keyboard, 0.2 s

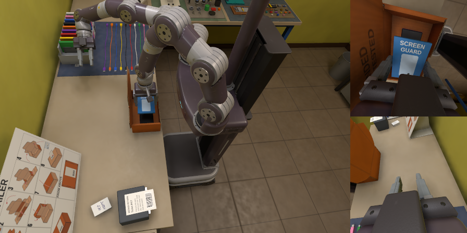R -373 766 805, 11 62 -78, -99 -1 -14, 40. L -65 840 638, 1 100 0, 99 -1 13, 84. Base. Camera 1709, 8 83 56, 100 -10 0

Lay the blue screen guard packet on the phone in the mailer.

L> f19 x2
